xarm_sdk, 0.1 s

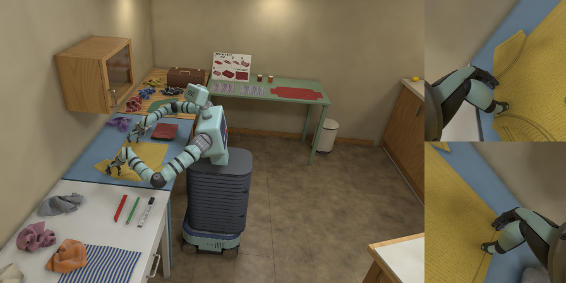R 631 -98 14, 3 0 -100, 100 1 3, 41, tips 13 13 105, 18 67 105, 3 67 105. L 628 277 14, 2 0 -100, -100 -1 -2, 42, tips 12 -12 105, 18 -67 105, 4 -67 105. Base. Camera -90 1699 1227, 7 -84 -54, -99 -11 5
right.set_servo_cartesian([631.0, -98.5, 14.1, 178.5, -0.2, 90.5])
right.set_gripper_position(430)
right.move_thumb(12.7, 13.3, 104.9)
right.move_index(17.7, 66.5, 105.1)
right.move_middle(3.5, 66.7, 105.2)
left.set_servo_cartesian([627.9, 277.4, 13.7, -179.0, 0.3, -89.5])
left.set_gripper_position(444)
left.move_thumb(11.7, -12.1, 104.7)
left.move_index(17.7, -66.7, 105.1)
left.move_middle(3.6, -66.9, 105.2)
base.move(0.0, 0.0, 0.0)

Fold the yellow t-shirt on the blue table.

right.set_servo_cartesian([631.1, -98.3, 10.5, 178.3, -0.1, 90.5])
right.set_gripper_position(472)
right.move_thumb(12.7, 9.2, 104.7)
right.move_index(17.7, 66.2, 104.9)
right.move_middle(3.5, 67.3, 105.1)
left.set_servo_cartesian([628.3, 277.8, 10.6, -178.8, 0.3, -89.4])
left.set_gripper_position(445)
left.move_thumb(14.1, -11.9, 104.6)
left.move_index(17.7, -66.8, 105.1)
left.move_middle(3.6, -67.0, 105.2)
base.move(0.0, 0.1, 0.0)
